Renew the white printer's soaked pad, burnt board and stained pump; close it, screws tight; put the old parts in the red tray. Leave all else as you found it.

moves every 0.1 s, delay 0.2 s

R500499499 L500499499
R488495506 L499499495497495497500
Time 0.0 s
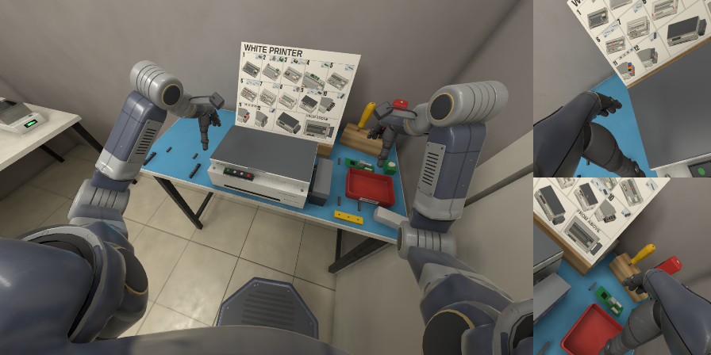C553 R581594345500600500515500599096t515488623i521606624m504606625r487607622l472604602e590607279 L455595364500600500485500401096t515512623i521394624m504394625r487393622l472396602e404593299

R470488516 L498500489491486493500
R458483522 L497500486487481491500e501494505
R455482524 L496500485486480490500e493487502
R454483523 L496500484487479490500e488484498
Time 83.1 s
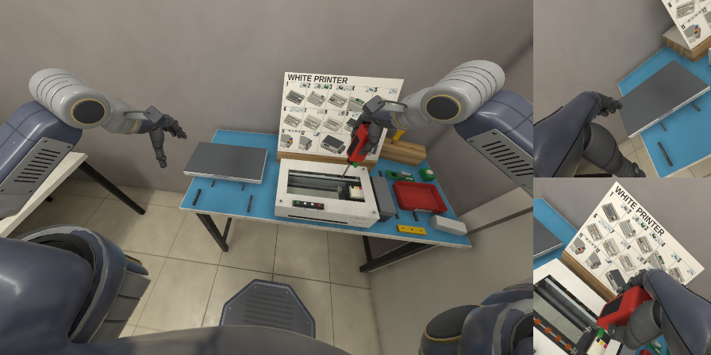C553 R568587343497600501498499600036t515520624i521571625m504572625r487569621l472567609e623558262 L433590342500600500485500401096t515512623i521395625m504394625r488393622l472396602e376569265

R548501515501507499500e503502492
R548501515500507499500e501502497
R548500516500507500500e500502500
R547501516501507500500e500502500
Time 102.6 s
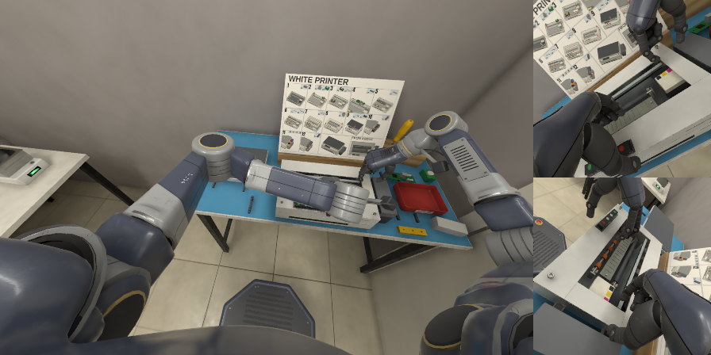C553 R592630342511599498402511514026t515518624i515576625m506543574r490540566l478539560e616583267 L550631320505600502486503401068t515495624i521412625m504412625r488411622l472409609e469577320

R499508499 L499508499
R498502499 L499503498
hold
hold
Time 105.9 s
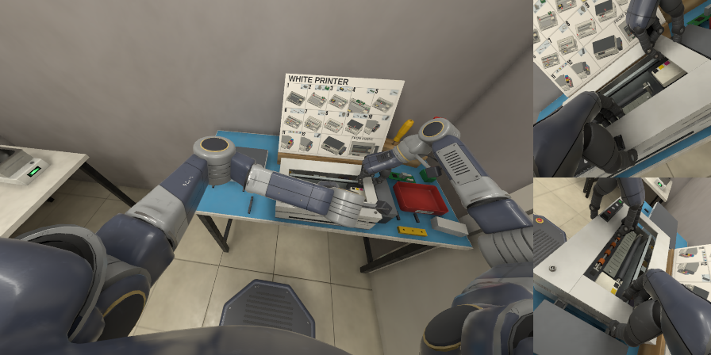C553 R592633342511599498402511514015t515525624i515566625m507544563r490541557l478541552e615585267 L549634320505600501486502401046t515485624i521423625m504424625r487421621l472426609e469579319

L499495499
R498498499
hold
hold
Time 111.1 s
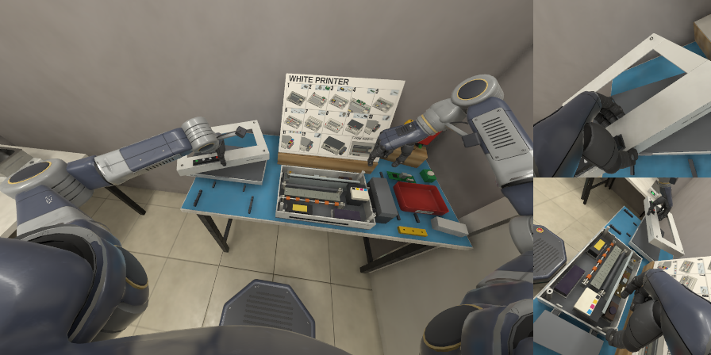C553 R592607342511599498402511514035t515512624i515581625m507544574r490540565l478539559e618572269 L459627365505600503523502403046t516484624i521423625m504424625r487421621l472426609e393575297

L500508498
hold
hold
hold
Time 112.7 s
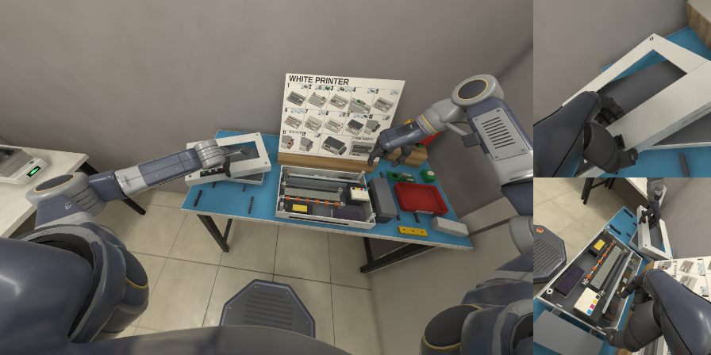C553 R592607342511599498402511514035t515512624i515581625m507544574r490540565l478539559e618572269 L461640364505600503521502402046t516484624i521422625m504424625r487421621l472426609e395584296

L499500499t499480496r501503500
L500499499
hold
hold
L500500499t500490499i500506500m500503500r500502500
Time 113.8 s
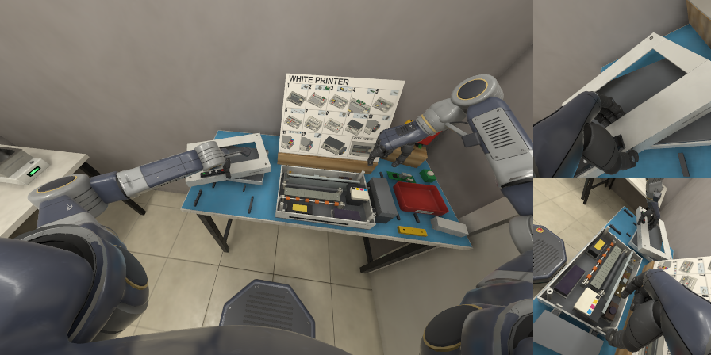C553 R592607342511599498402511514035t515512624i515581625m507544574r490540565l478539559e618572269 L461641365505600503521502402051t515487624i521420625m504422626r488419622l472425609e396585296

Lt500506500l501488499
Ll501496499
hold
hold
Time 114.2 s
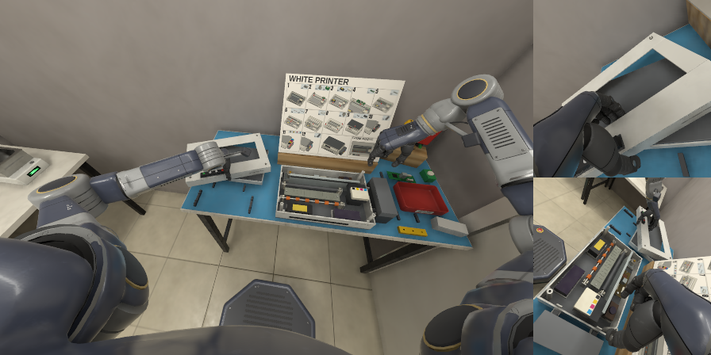C553 R592607342511599498402511514035t515512624i515581625m507544574r490540565l478539559e618572269 L461642364505600503521502402067t515494624i521412626m503412626r488412622l472408608e396585296

Ll500501500
Ll500501501
Ll501502501
hold
R498491500500502500500t500492500i500508500 L500489499l500499500
R494476501501505500500t500483500i500517500 L500472499e497484505
R492473501501512500500t500477499i500522499 L496460496e494477503
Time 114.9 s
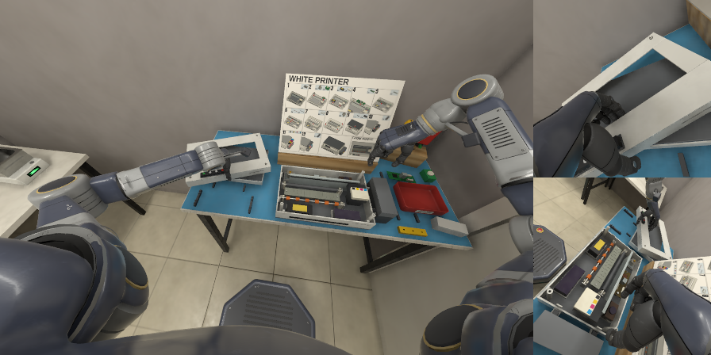C553 R592607342511599498402511514035t515512624i515581625m507544574r490540565l478539559e618572269 L461642364505600503521502402068t515495624i521412626m503412626r488412622l473411609e396585296

R494486500501521500500i500517498 L490456492e488476496
R496497500501527501500 L482458486
R495502501501529501500 L476461481
R494503502501529501500 L472463479500499500500
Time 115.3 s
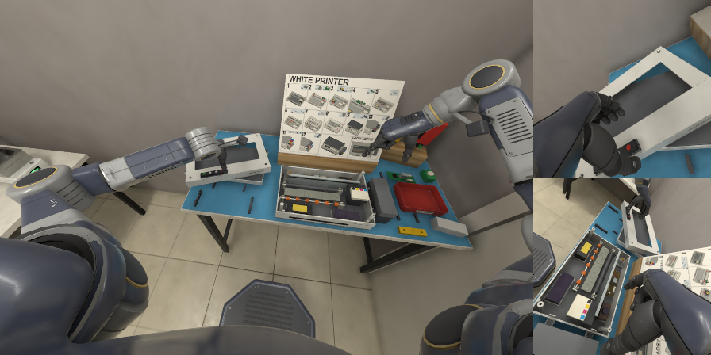C553 R589599342510599497406511533068t515490624i515604624m507544574r490540565l478539559e620570267 L459627363505600504521503402068t515495624i521412626m503412626r488412622l473410609e393577296

R493505501501529501500e505503486 L471464479e480480473
R493506501501528501500e505501487 L471465478
R493507501501528500500e504502488 L472465478500499501500
R493509500501529500500e502501493 L472464479
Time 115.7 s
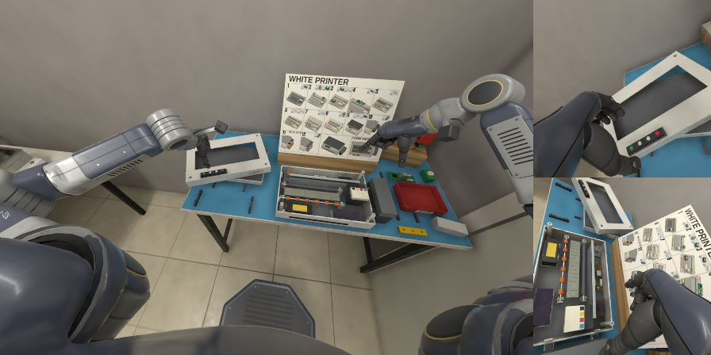C553 R587601344507600494429509570071t515488623i515605624m507544574r490540565l478539559e622572260 L447610355505600504522503403068t515495624i521412626m503412626r488412622l473410609e383568285

R493509499501529501500e502501493 L471464479499499500500
R493508498501529501500e501500497 L478473483
R493508497501529501500e501498499 L490487492
R494509496501529501500 L498497498
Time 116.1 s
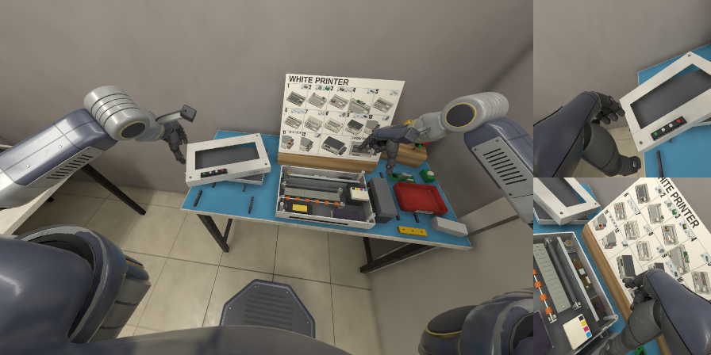C553 R584605344503600493465508593071t515488623i515605624m507544574r490540565l478539559e624573256 L435594346504600504524503403068t515495624i521412626m503412626r488412622l473410609e377561270

R494509494501528501500
R494508492501528500500
R494508491501529499500
R493508490501529499500
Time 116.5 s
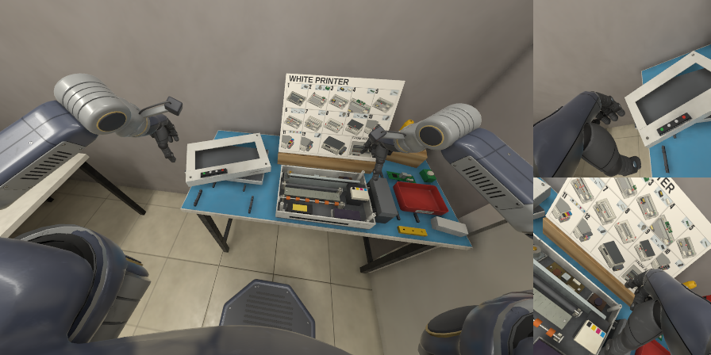C553 R581608343499600494508506600071t515488623i515605624m507544574r490540565l478539559e624573256 L432591344504600504524502403068t515495624i521412626m503412626r488412622l473410609e376560268

R494509488501529499500e492499519
R494508487501529499500
R494508486500529499500 L500500499
R494509484500529499500e488505522
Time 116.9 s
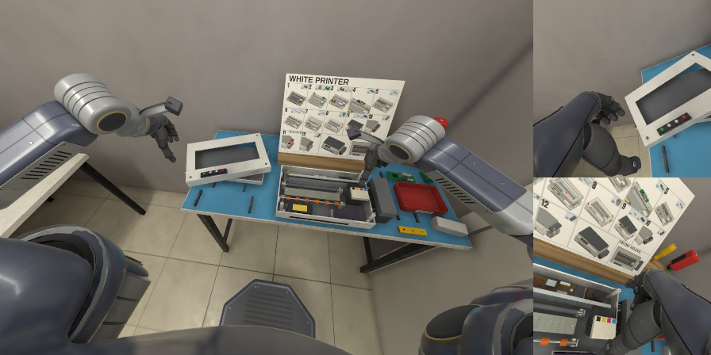C553 R578612339498600496550504587071t515488623i515605624m507544574r490540565l478539559e622573262 L432591344504600503524502403068t515495624i521412626m503412626r488412622l473410609e376560268

R494509482500528499500e490492521
R495509482500528499500e492479521
R495508483500529499500e491475522
R495509484500529499500e488478522
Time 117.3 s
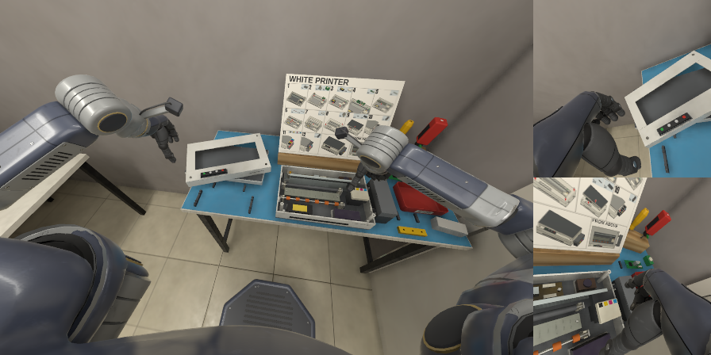C553 R575616332498600498582502558071t515488623i515605624m507544574r490540565l478539559e617573271 L432591344504600503524502403068t515495624i521412626m503412626r488412622l473410609e376560267

R496510485500529499500e486479521
R497511486501529500500e487479518
R497511488501529500500e486480516
R496520489500522500500e486486515
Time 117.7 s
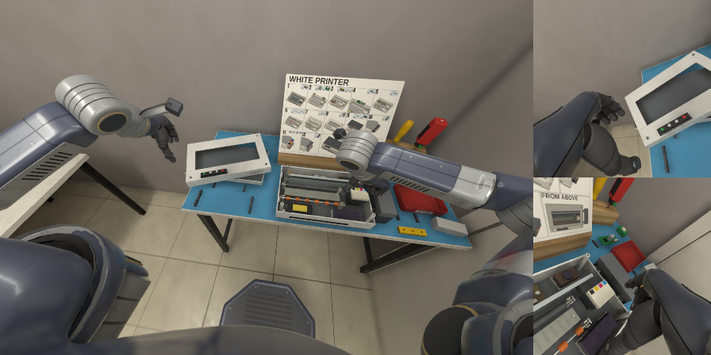C553 R573621325500600499598501518071t515488623i515605624m507544574r490540565l478539559e612564280 L432591344504600504524502403068t515495624i521412626m503412626r488412622l473410609e376560267

R496536488500511500500e487492513
R498535490e492500508
R500517494
hold
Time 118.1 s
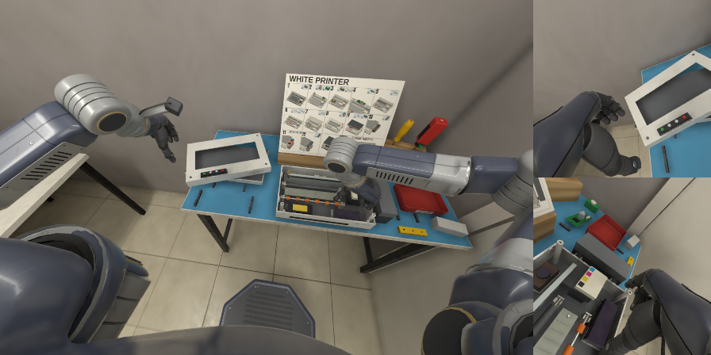C553 R572631320500600500599500486071t515488623i515605624m507544574r490540565l478539559e607557287 L432591344504600503524502403068t515495624i521412626m503412626r488412622l473410609e377560267

hold
hold
hold
hold
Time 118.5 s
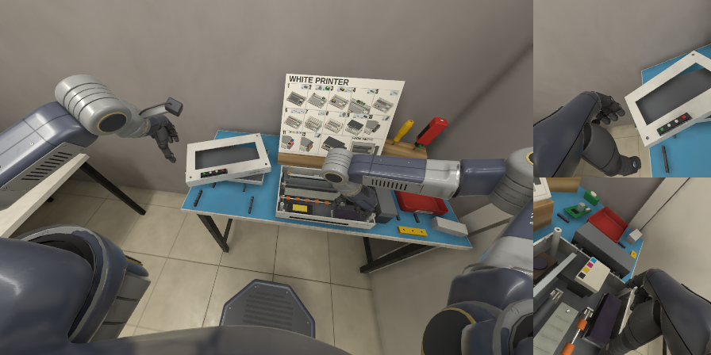C553 R572636319500600500599500486071t515488623i515605624m507544574r490540565l478539559e606558287 L432591344504600504524502403068t515495624i521412626m503412626r488412622l473410609e376560267

R502500500
hold
hold
hold
R501505499
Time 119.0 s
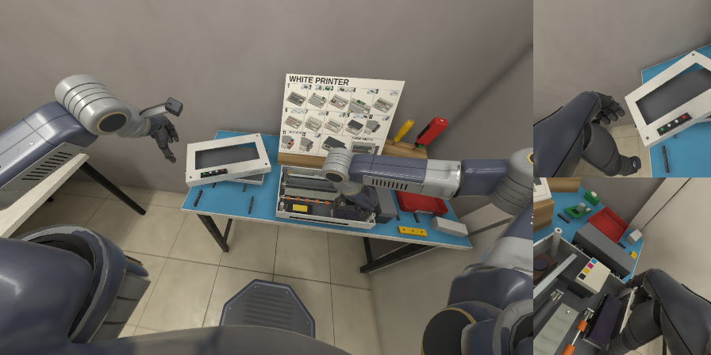C553 R572636319500600500599500486071t515488623i515605624m507544574r490540565l478539559e606558287 L432591344504600503524502403068t515495624i521412626m503412626r488412622l473410609e376560267

R502512498499499500500
R501518498
R500521499
R500523499
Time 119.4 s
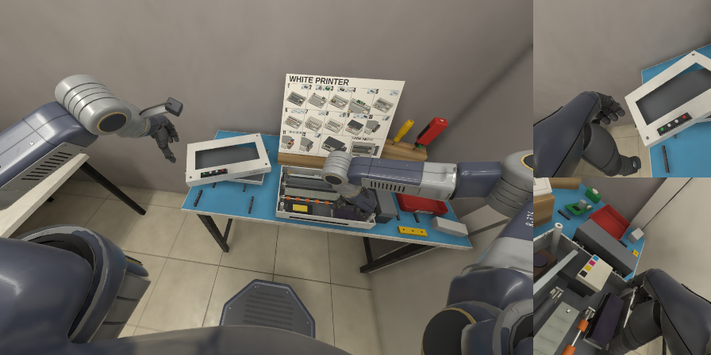C553 R572639319500600499599500487071t515488623i515605624m507544574r490540565l478539559e607559287 L432591344504600504524502403068t515495624i521412626m503412626r488412622l473410609e377560267

R501521499e496511503
R501513499e496505503
hold
hold
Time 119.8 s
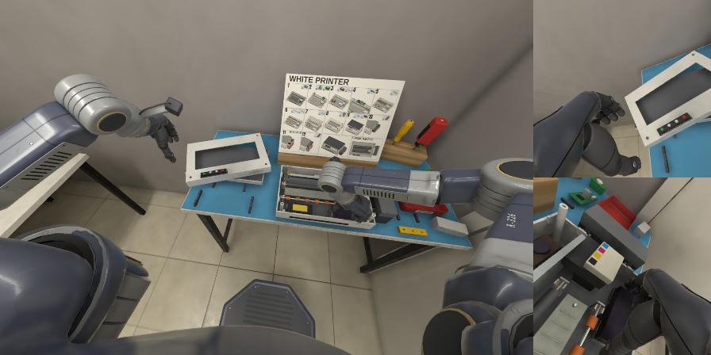C553 R572649319500600499599500487071t515488623i515605624m507544574r490540565l478539559e605565288 L432591344504600504524502403068t515495624i521412626m503412626r488412622l473410609e376560267

hold
R500499499t500503501i500496501
Rt500511501i500488501
Ri500488501
Rt500513500i500501500
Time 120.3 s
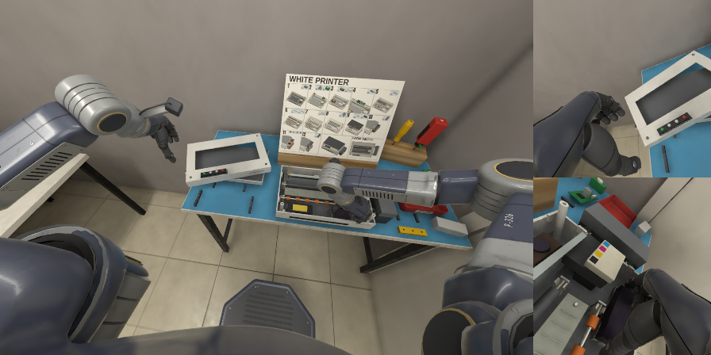C553 R572649319500600499599500487070t515489623i515604624m507544574r490540565l478539559e605565288 L432591344504600503524502403068t515495624i521412626m503412626r488412622l473410609e376560267

Rt500502501i500500501m500500499
Rt500505502i500493502m500500497r500501498l500500498
Rt501505502i501484503r500500497l501500497
Rt501510502i501488502m500500497
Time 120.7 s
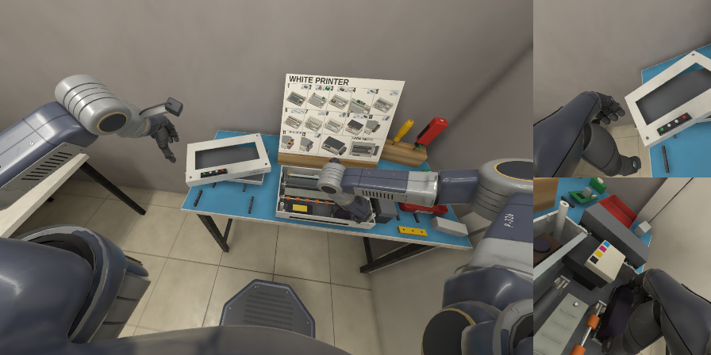C553 R572649319500600499599500487060t515498624i515602625m507544574r490540565l478539559e605565288 L432591344504600503524502403068t515495624i521412626m503412626r488412622l473410609e376560267

Rt500511502i500492502m500500497r500500497l501501497
Rt500513502m500500497r500500497
Rm500500497l500500498
R500498499m500500497r500500497l500500498
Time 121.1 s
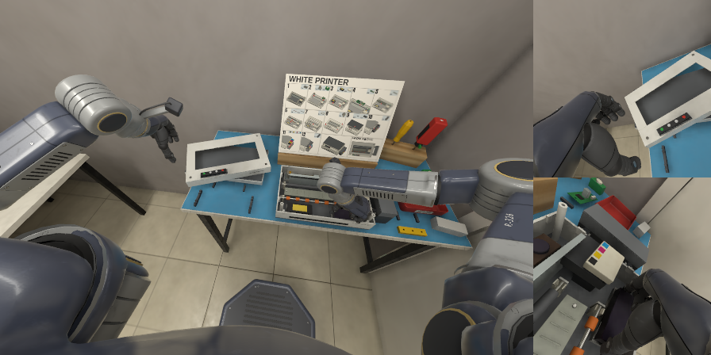C553 R573649319500600499599499487060t515495625i515595627m507544570r490540562l479539556e605565289 L432591344504600504524502403068t515495624i521412626m503412626r488412622l473410609e376560267

R500485499
R500471499t500510502m500500497r500501497l500501498
R500464499e505479496 Le499500501
R501462499m500500497l500501498e501469498
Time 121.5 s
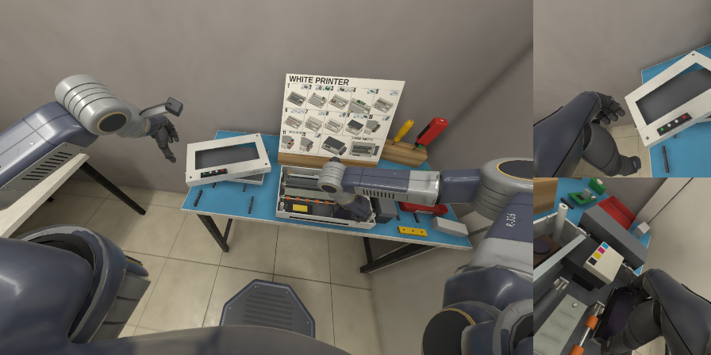C553 R572646319500600499599500487059t515496625i515596626m507544567r490540559l479540553e605564288 L432591344504600503524502403068t515495624i521412626m503412626r488412622l473410609e376560267

R501457499m500501498r499501499e495453499
R501452499e494448495
R503451500
R510455503r500502499l500501500e511486484
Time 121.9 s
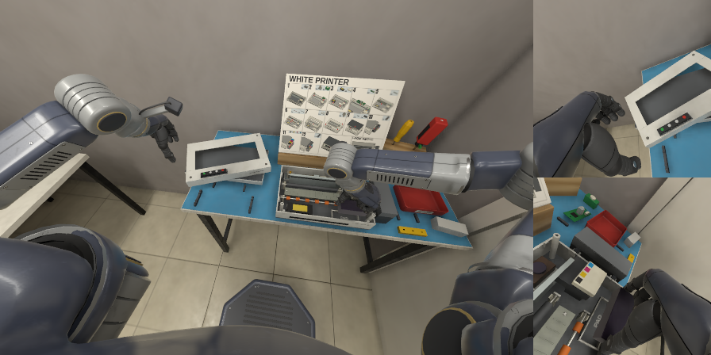C553 R572629319500600499599500487059t515496625i515596627m507544564r490541557l478541551e606549287 L432591344504600504524502403068t515495624i521412626m503412626r488412622l473410609e376560267

R526471508e519505481
R540489513e520511480
R546505515
R545514515
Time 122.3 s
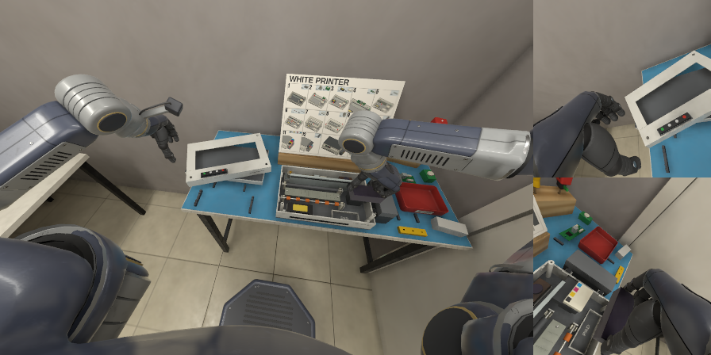C553 R578611321500600499599500487060t515496625i515596627m507545563r490543556l478542551e610541280 L432591344504600504524502403068t515495624i521412626m503412626r488412622l473410609e377560267

R544517514
R544518515e508507490
R544519515e506507493
R544518515e505510495
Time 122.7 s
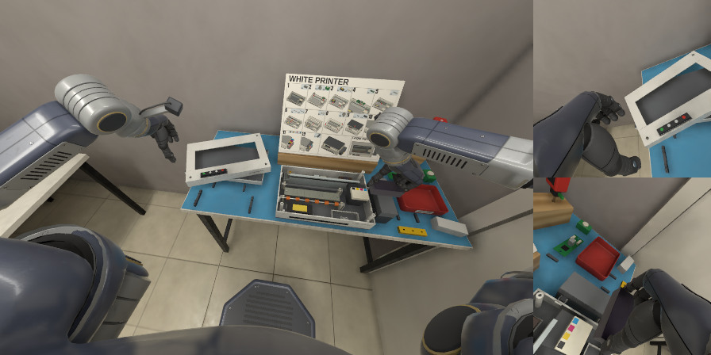C553 R597616328499600499599500487060t515496625i515596627m507545563r490543556l478542551e616545273 L432591344504600503524502403068t515495624i521412626m503412626r488412622l473410609e376560267

R544518515e504513497
R544519515e502513500
R544519515e500515504
R544518515e499515505
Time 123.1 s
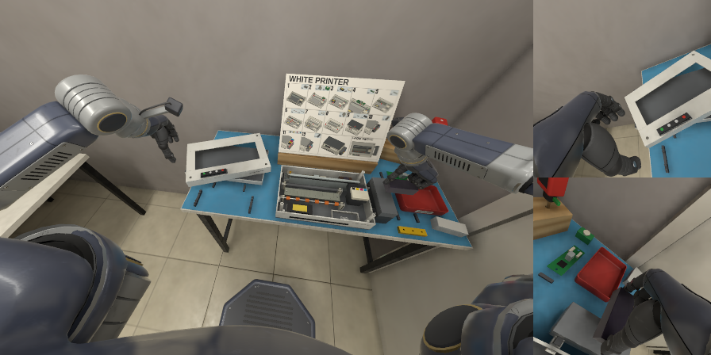C553 R616624335499600499599501487060t515496625i515596627m507545563r490543556l478542551e618549270 L432591344504600504524502403068t515495624i521412626m503412626r488412622l473410609e376560267

R543518515e497516508
R543519515e495518510
R544519515e493520514
R540517514
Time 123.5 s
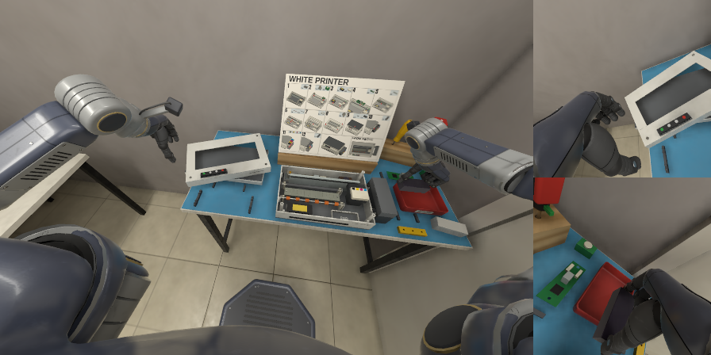C553 R636632342499600499599501487060t515496625i515596627m507545563r490543556l478542551e618555272 L432591344504600504524502403068t515495624i521412626m503412626r488412622l473410609e376560267

R524510508
R508503502
hold
hold
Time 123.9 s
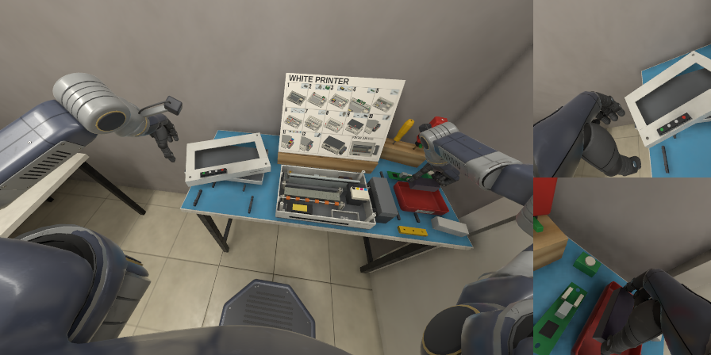C553 R652638347499600499599501487060t515496625i515596627m507545563r490543556l478542551e615562276 L432591344504600504524502403068t515495624i521412626m503412626r488412622l473410609e376559267

hold
hold
R499500500
R498500500
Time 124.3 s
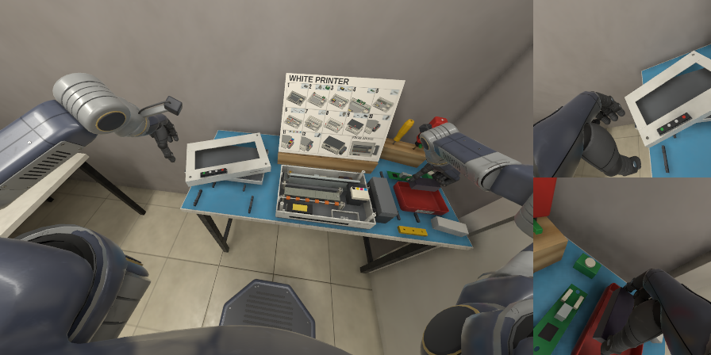C553 R652638347500600499599500487060t515496625i515596627m507545563r490543556l478542551e615562276 L432591344504600504524502403068t515495624i521412626m503412626r488412622l473410609e376560267

hold
hold
hold
R500502498
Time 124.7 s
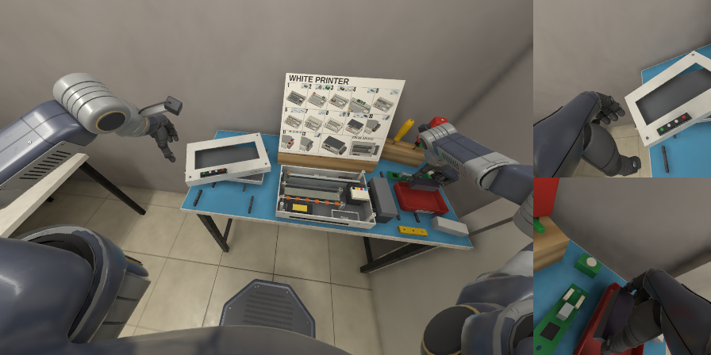C553 R652639348500600499599500487060t515496625i515596627m507545563r490543556l478542551e615562277 L432591344504600503524502403068t515495624i521412626m503412626r488412622l473410609e376560267

R500508497501501500500
R500519498
R500526499
R499522499
R500512499
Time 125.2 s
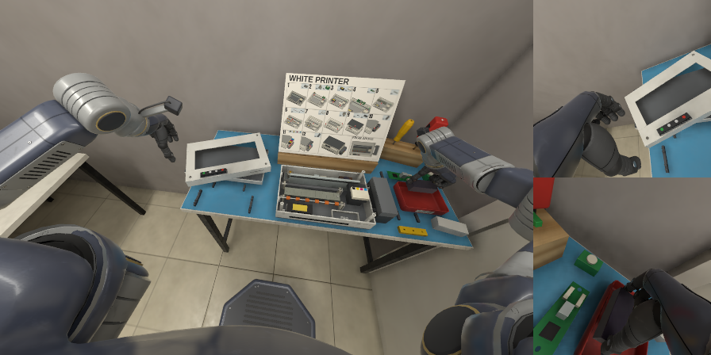C553 R652643347500600500599500486060t515496625i515596627m507545563r490543556l478542551e615565277 L432591344504600504524502403068t515495624i521412626m503412626r488412622l473410609e376560267

hold
hold
R499500499
R499500499
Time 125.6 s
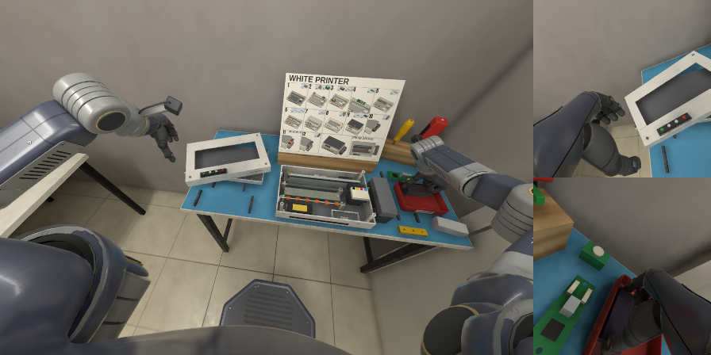C553 R652650347500600500599500486060t515496625i515596627m507545563r490543556l478542551e613569278 L432591344504600503524502403068t515495624i521412626m503412626r488412622l473410609e376560267

Rt500508501i500495501
Rt500503500i500498500
Rt500499500i500501500
Rt500499500i500501500
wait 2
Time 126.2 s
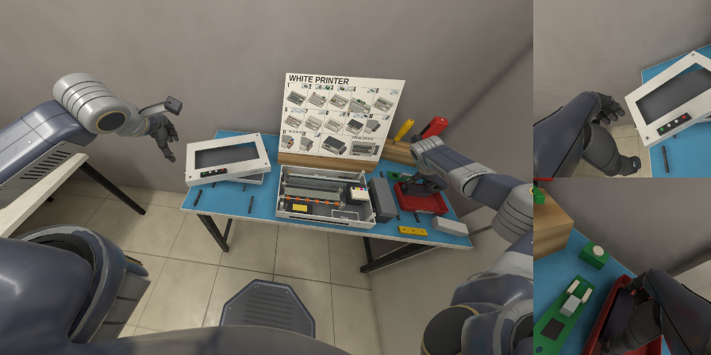C553 R652650347500600500599500486061t514494624i515596627m507545563r490543556l478542551e613570278 L432591344504600503524502403068t515495624i521412626m503412626r488412622l473410609e376560267

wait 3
R501499498
Rt500502500
Rt500503501
hold
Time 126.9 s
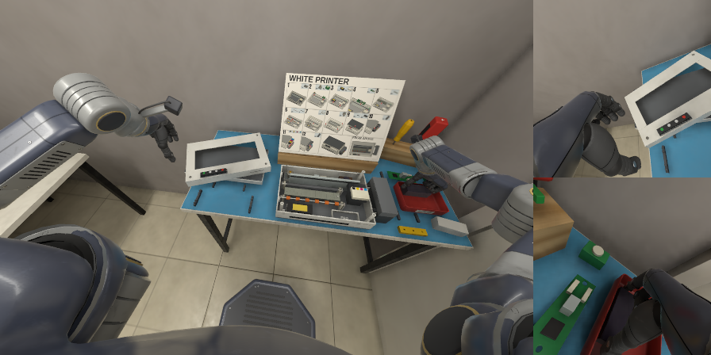C553 R652650347500600500599500486064t515493624i515598626m507545563r490543556l478542551e613569278 L432591344504600504524502403068t515495624i521412626m503412626r488412622l473410609e376560267

hold
R499493499t501500500i500501500
R500485496t500499500e503488499
R504477485500502500500i500501500
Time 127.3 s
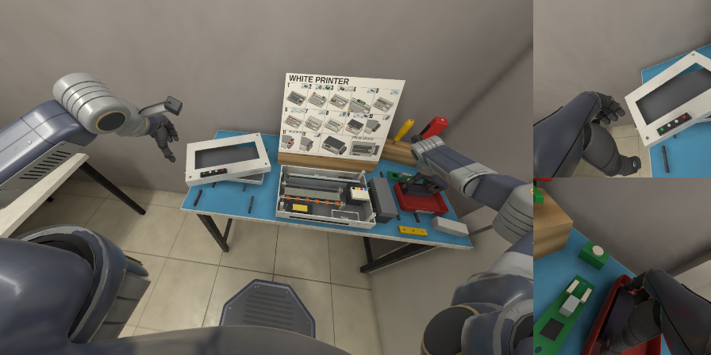C553 R652649347500600500599500486063t515493625i515598626m507545563r490543556l478542551e613569278 L432591344504600504524502403068t515495624i521412626m503412626r488412622l473410609e376560267

R508473472500504500500t500497499i500503499m500499503r500498502l500499502
R512478459500506500500t500496499i500505499m500499507r500499504l500499503
R514485452500508500500t500496499i500505498m500498507r500497505l501498505e519485463
R515490449500508500500i500504499m500500506r500499506l501499503
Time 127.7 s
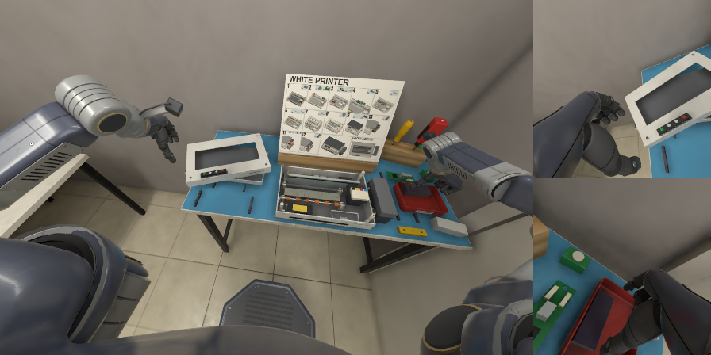C553 R654641339500600500598500482065t515492624i515600626m507544565r490542557l478542552e618563271 L432591344504600503524502403068t515495624i521412626m503412626r488412622l473410609e376560267

R514493450499508501500m500500505r500500504e512488464 Le501503503
R512503456499507501500t500499500i500504499r500500504l501498503e508493470
R510512465500505500500r500500502
R506512480500503500500r500500502
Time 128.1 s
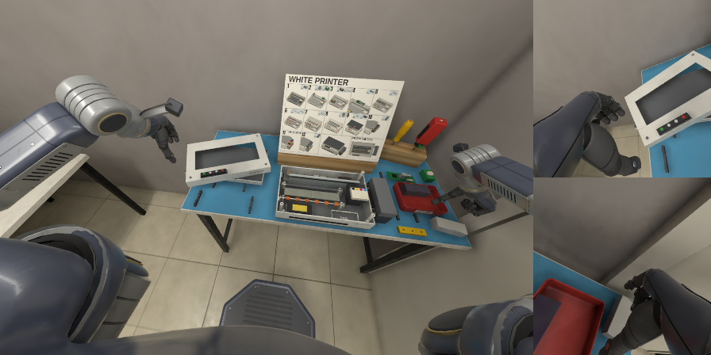C553 R660637317500600500595500470070t515488623i515603625m507543573r490541563l478540556e625557254 L432591344504600504524502403068t515495624i521412626m503412626r488412622l473410609e376560268

R501507493l500500501
Rr500500501l500501501
hold
R500499499
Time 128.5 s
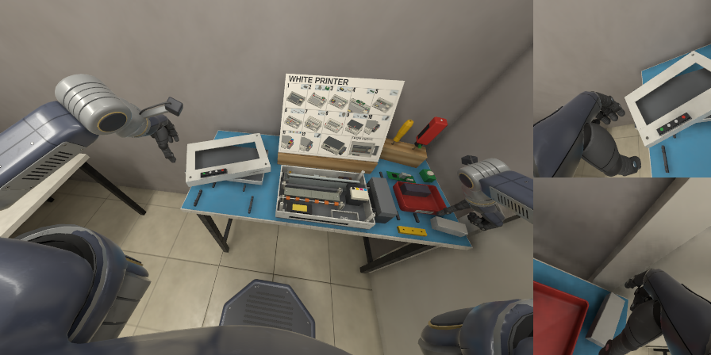C553 R662641310500600500594500466071t515488623i515605624m507543574r490540565l479538559e627558248 L432591344504600504524502403068t515495624i521412626m503412626r488412622l473410609e376560268

hold
R500500499
R500505498500501500500
R500512498
R500521498
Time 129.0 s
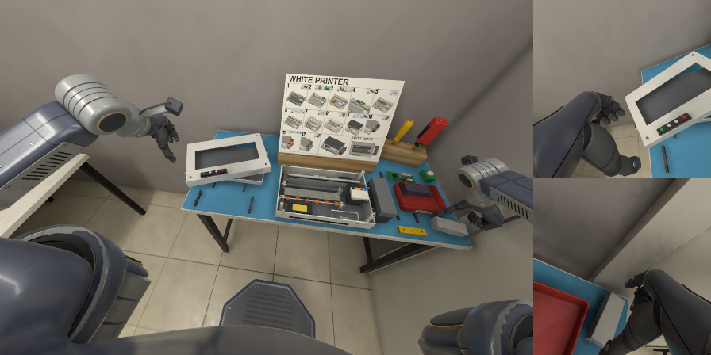C553 R662641310500600500594500466071t515488623i515605624m507543574r490540566l479539559e627558248 L432591344504600504524502403068t515495624i521412626m503412626r488412622l473410609e376560268

R500526499
R499518499
R499506499
hold
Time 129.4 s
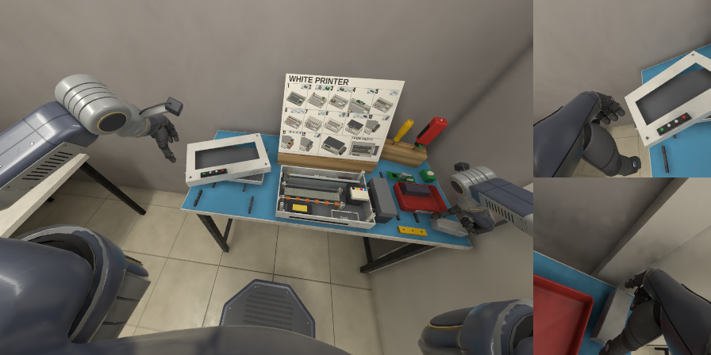C553 R663650310500600500594500466071t515488623i515605624m507543574r490540566l479539559e627564249 L432591344504600504524502403068t515495624i521412626m503412626r488412622l473410609e376560268

hold
hold
Rt500509501i500497501
Rt500516501i500489501
Rt500515501i500488501
